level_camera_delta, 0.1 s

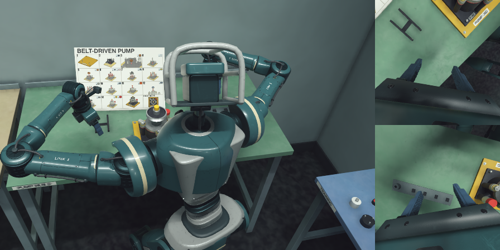R 174 905 1185, 16 97 -19, -76 0 -65, 75. L -304 919 954, 19 97 18, 68 0 -74, 75. Base. Camera 1082, 5 68 73, 100 -7 0

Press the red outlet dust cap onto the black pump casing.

R511513503499496499500 L500500500 B500500500
